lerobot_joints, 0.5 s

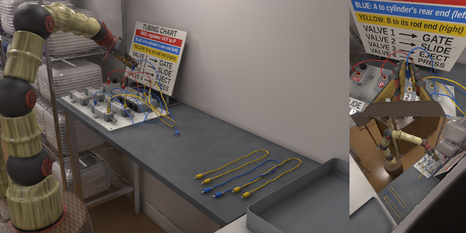R joints -40 -4 31 81 -34 29 44, 637 416 210, 72 25 -65, 33 -94 1, 11. Torso joints 41. Camera -170 -1027 635, 54 75 -39, 81 -59 0
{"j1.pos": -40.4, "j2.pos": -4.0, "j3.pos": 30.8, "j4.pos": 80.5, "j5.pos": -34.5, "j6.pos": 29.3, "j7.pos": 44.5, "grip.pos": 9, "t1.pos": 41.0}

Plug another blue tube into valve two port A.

{"j1.pos": -39.9, "j2.pos": -12.8, "j3.pos": 54.1, "j4.pos": 77.3, "j5.pos": -63.7, "j6.pos": 16.0, "j7.pos": 72.9, "grip.pos": 0, "t1.pos": 41.0}
